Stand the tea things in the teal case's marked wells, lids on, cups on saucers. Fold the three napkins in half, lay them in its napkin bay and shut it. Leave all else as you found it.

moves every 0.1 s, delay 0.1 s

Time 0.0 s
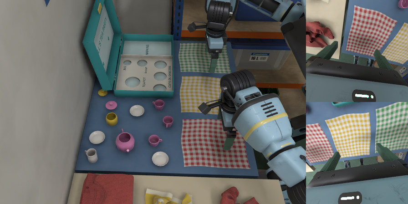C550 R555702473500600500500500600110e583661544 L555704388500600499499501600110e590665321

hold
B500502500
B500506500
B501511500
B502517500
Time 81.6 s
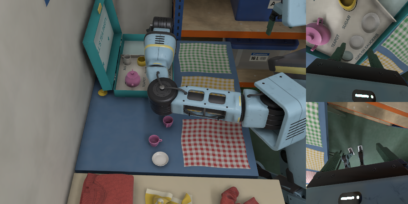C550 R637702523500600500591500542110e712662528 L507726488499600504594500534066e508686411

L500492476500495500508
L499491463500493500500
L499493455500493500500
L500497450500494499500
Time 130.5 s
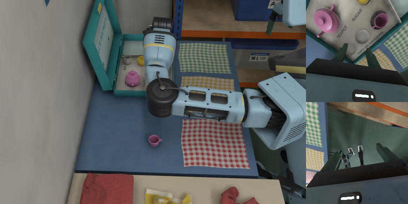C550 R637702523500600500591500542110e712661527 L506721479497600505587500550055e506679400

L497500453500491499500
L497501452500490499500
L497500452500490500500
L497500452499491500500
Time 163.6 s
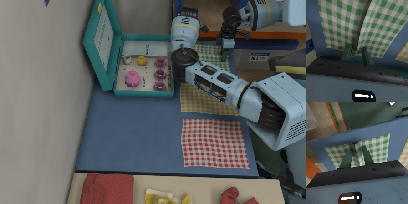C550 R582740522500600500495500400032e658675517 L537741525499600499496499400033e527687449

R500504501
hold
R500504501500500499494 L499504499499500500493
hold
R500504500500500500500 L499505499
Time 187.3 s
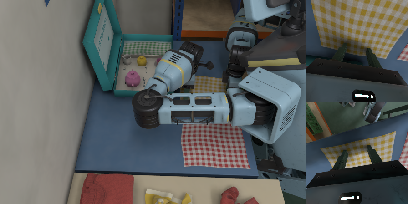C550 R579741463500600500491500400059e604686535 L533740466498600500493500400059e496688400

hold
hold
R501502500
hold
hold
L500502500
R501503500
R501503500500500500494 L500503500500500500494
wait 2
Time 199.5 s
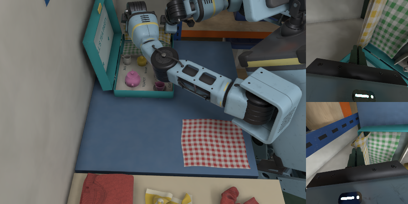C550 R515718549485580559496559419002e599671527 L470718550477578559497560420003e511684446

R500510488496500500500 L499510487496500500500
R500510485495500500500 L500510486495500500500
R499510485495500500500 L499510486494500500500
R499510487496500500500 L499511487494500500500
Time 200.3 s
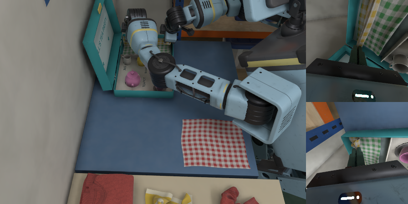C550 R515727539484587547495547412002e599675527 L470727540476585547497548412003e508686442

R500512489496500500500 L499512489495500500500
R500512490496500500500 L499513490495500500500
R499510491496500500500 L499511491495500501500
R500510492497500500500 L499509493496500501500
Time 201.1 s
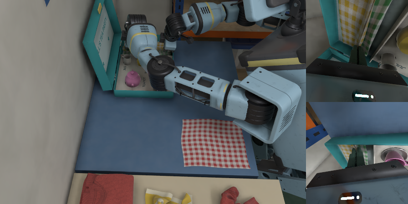C550 R514735531484591538495538408002e598681526 L470736533476590536496537407003e507688440

hold
hold
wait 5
R501500500500500500515 L500500500499500500515
hold
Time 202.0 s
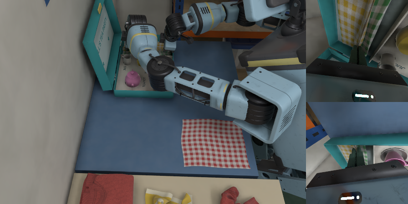C550 R514736531484591538495537407002e598681526 L470736533476590536496536407004e507688440

hold
hold
R499499499
R500497496 L500498497
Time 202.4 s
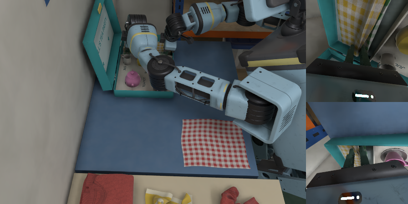C550 R515736531484591538495537407017e598681527 L470736533476590535496536407018e507688440

R500495493 L500496493
R500492491 L500492490
R500490490 L501489491
R501485491 L501485491
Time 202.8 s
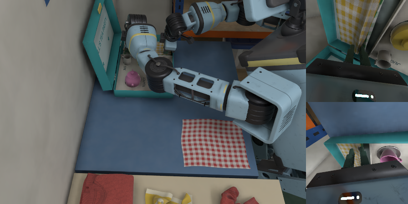C550 R514733528484591538495537407017e598680526 L470733530476590535496536407018e506687437

R502480492 L502481492
R503474492 L502474491
R503470491 L503470491
R502478494 L502479493
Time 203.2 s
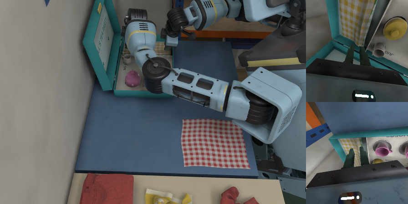C550 R515723524484591538495537407017e598675525 L470723526476590536496536407018e503684433

hold
L500500500
hold
hold
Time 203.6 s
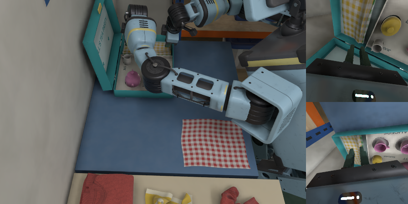C550 R516720523484591538495537407017e598672525 L471720525476590535496536407018e502681431

hold
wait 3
R503498493498501500504 L503498495499501499504
R507496486496503500512 L506496489497503498512
R511493478494504499500 L510494482495504497500e495492490
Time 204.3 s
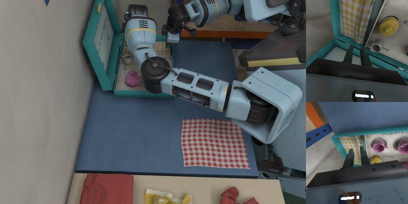C550 R517719521485592536494535407027e598672525 L472719523477591535495535406028e502681431

R514493472493505498508 L515494479493505496508
R518493468492506498500 L518494477492506496500
R521494467492507499507 L521495477492508496507
R523496468492508499500 L524497479492509497500
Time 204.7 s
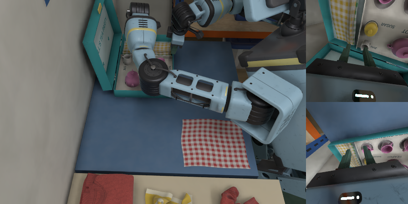C550 R523716509489596527487526404044e599671526 L478716514484595527489526404044e500679425

R525499469493509498507 L527499482492509497506
R527501471493509497500e505495506 L530501484493509497500
R528502472493510498505e505494507 L533502486493510497506
R529503472494511498500e505498507 L535503488494511497500e499499497
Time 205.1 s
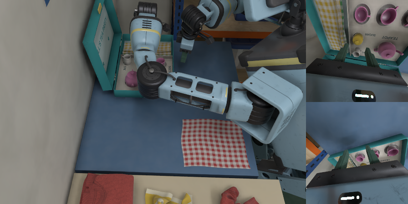C550 R534716496494598518475516405056e600671529 L490716506491598519476516404056e499678421

R530504473494512498503 L536504490494512497503e500499500
R530504475494512498500 L536503492494512498500e501499502
R530505477494512499500 L537505494494512498500e502501507
R528505479494511499500 L536506496494511499500e503500510
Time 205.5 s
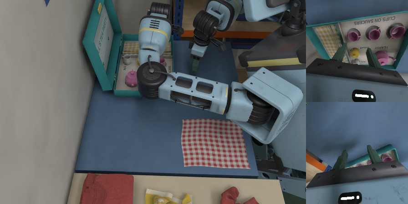C550 R547717484498599510458509409060e602671532 L506717502497599511460509409060e499678421

R526505481495511499500 L535506497494511499500
R525507483495512499500 L535507498495512499500
R524509485495512500500 L533509499495512499500
R521509487496510500500 L530509500496510499500
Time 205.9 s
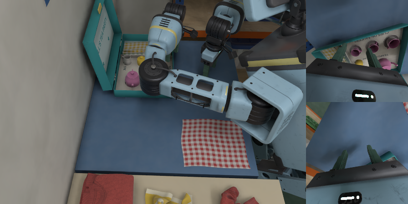C550 R559720476500600503443502418060e604674535 L521720501499600503444502417060e500678426

R517508489497508500500 L526508501497508499500
R512506493498506500500 L519506501498507500500
R508505495499505500500 L513505501498505500500
R504503498 L507503501
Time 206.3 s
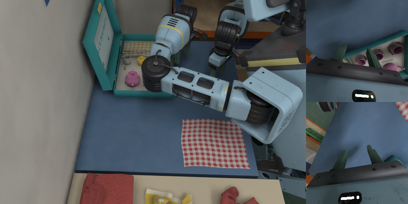C550 R565723472499600499434499425060e606678537 L531723501499600499435499424060e502680431

R502501499
hold
hold
hold
B498500506
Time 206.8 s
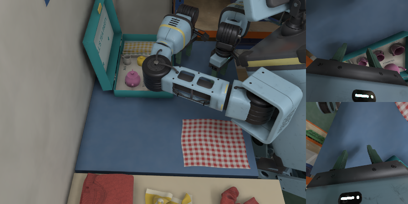C550 R566724472499600499433499426060e606678538 L532724502499600499434498425060e503680432

B495500518
B491500531
B488500543
B486499553
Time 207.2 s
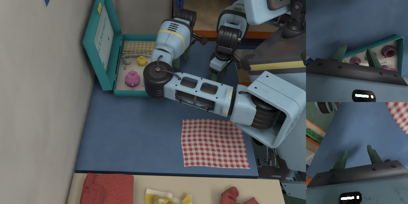C550 R565724465500600499438499422060e602678534 L529724492500600498439498421060e504680424

B484499561
B482499568
B480499573
B479499576
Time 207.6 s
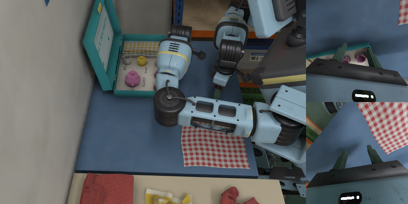C550 R564724445500600499454499411060e588678521 L524724465500600498456499410060e511680395

B480498577
B480498574
B481499570
B483499564
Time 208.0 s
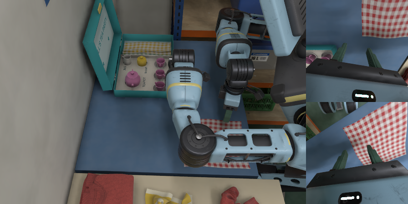C550 R568724421500600499475499403060e574678501 L524724432500600499477499403060e529680360

B485499557
B488499547
B491500535
B494500523
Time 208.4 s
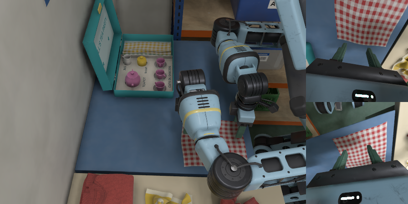C550 R575724406500600499491499400060e567678484 L530724409500600499493499400060e546680338

B497500511
L500500500
hold
hold
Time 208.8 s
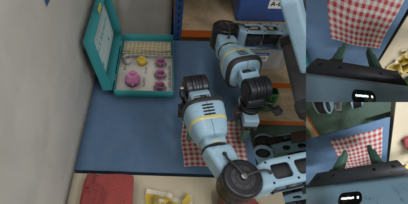C550 R576724403500600499494499400060e566678479 L531724405500600499496499400060e552680332

hold
hold
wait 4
R500504500 L500504500
R500508500 L501508500500501500500
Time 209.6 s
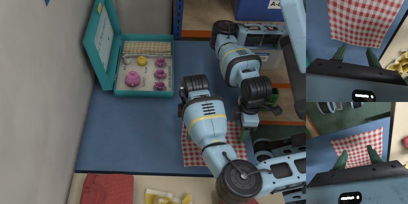C550 R576724403500600499494499400060e566678479 L531724405500600499496499400060e551680332

R501512500 L501512500
R501515500 L501515499
R501519500501500500500 L501518499501500501500
R501520500 L500520500
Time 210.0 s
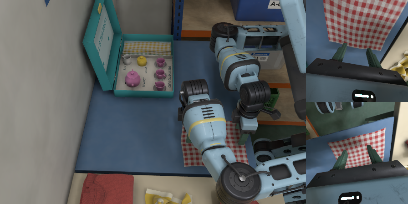C550 R576730403500600499494499400060e566681480 L531729405500600499495499400060e552683332

R501518500 L501519499
R501516500 L501515499
R501512500 L501511500
R501508500 L500508500
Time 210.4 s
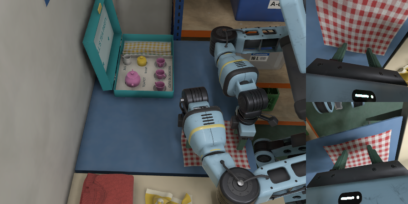C550 R576737403500600500494500400060e566685479 L531737405500600499495499400060e552687331

R500504500 L500504500
hold
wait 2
R500501500501499500500 L500501500500499500500
R500504501 L500504501
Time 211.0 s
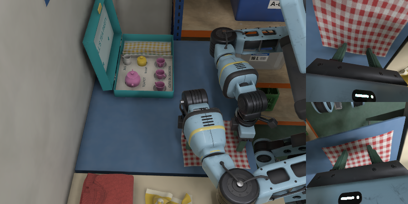C550 R577739403500600500494500400060e566686479 L531738405499600499495499400060e552689331

R500505501 L501506501
R500504501500500499500 L500505500
R500503500 L500503500
R500503500 L500504500
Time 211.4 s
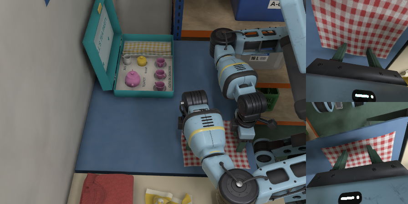C550 R577741403501600501495501400060e566687479 L532740405499600499496499400060e552689331

R500504500
L500504499500500500500
L500503499
R500503500
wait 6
R500502500500500500494 L500504500500500500493
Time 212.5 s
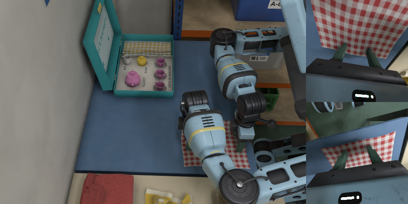C550 R577741403501600501495501400059e566687479 L532740405499600500496500400060e552690331

R500503500
L500503500
hold
R500503500500500500493 L500503500500500499493
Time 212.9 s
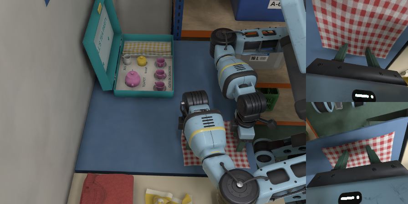C550 R577741403501600500495501400054e566687479 L532740405499600500496500400054e552690331

hold
L500504500500500500500
hold
R500502500500500500493 L500503499500500500494
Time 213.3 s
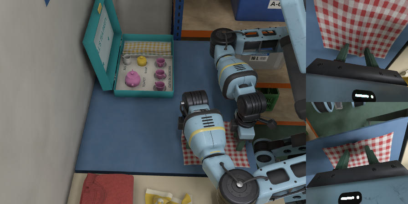C550 R577741403500600500495500400048e566687479 L532740405499600500496500400047e552690331

R500503500
hold
hold
R500503500500500500493 L500504500500500500493
hold
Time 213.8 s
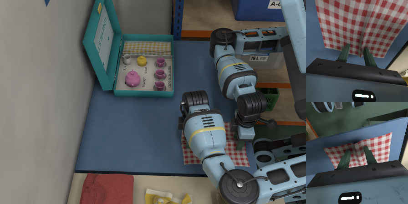C550 R577741403500600500495500400036e566687479 L532740405499600500496500400037e552690331

L500503500
L500503500500500499500
R500503500500500500493 L500503500500500499493
hold
L500504500
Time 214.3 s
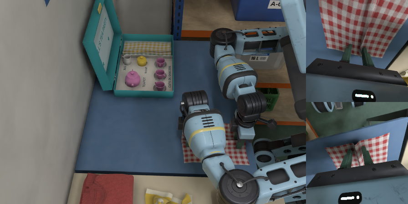C550 R577741403500600500495500400030e566687479 L532740405499600500496500400030e552690331

hold
R500502500500500500493 L500503500500500500493
R500503500
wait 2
R500503500500500500494 L500504500500500500493
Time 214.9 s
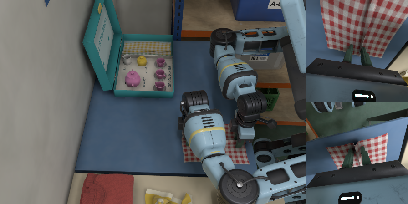C550 R577741403500600500495500400023e566687479 L532740405499600500496500400024e552690331

hold
L500503500
hold
R500503500500500500492 L500503500500500499493
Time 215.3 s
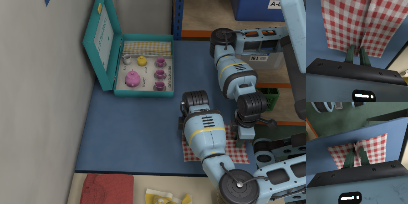C550 R577741403500600500495500400018e566687479 L532740405499600500497500400018e552690331

hold
L499503500500500500500
hold
R500503500500500500497 L499504500500500500496
R500503500500500500504
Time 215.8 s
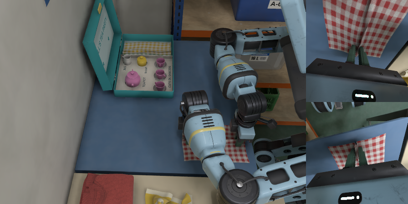C550 R577741403500600500495500400011e566687479 L532740405499600500497500400012e552690331

R500503500500500499509 L499503499
hold
R500503500500500500495 L499503499500500500495
hold
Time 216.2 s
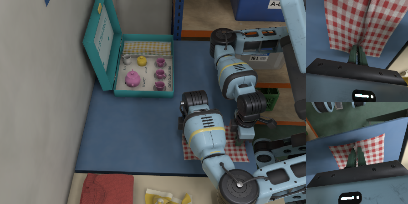C550 R577741403501600500496500400006e566687479 L532740405499600500496500400006e552690331

hold
hold
L499504500
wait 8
R500497500500501500500 L499498500
R500491500 L500492500
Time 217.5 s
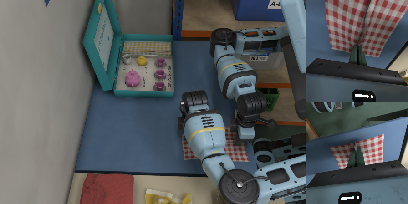C550 R577741403500600500496500400002e566687479 L532740405499600500496500400003e552690331

R500483500 L500483500
R500476499 L499476500
R499472499 L499471500
R498470500 L499469500
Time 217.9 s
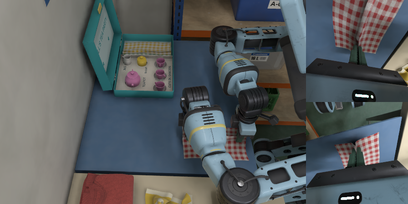C550 R576734403500600500495500400002e566684479 L532734405499600500497500400003e552687331

R498469500 L498469500
R498468500501500500500 L497469500
R495468500502500500500e502475496 L495468499501500501500e500481500
R493469500502499501500e504465496 L493468498502499502500
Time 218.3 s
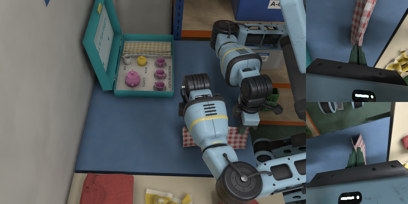C550 R576720403500600501495501400002e566676478 L531720405499600500496500400003e552680332

R490470500503498501500e504469497 L490470497503498502500
R488473501503498501500e506469495 L487473497503497502500
R484477501504497502500e507470495 L483478496504496502500
R480479500505496503500e507474491 L479478495505496503500
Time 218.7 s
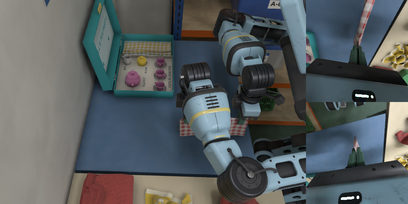C550 R572707403499600505497505400002e568663477 L527707403497600503499503400003e552674331

R478485501506496503500e507479491 L478486494505496504500
R478488501505496503500e507480492 L478489495505496504500
R481492501504496502500e505487493 L482493496504497503500
R486495500503497502500 L486495497503497503500
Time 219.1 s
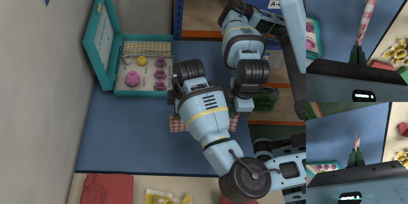C550 R563700404494599512503512401002e571652474 L518700401492599511505511401003e553671330

R493498500 L492498498
hold
R500500501 L500500500
hold
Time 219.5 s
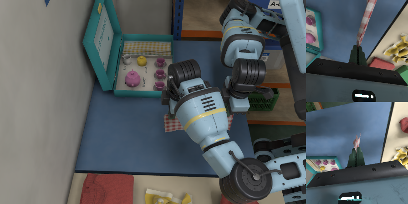C550 R559698404492599515505515401002e571651472 L514699400489599513507514401003e553671329

hold
hold
B501500496
R500500500 B504500487
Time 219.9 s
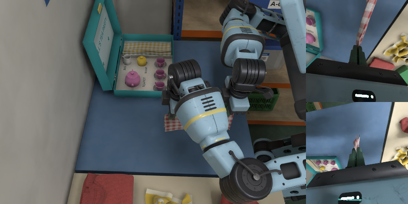C550 R559699404492599515505515401002e571651472 L514699400489599513507514401003e553671329

B507500475
B511499462
B514499451
B517499441
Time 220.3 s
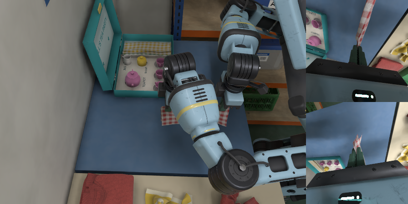C550 R556698411493599515498515401002e573651479 L511699411490599514500514401003e545671337

B519499434
B520498429
B521498425
B521498423
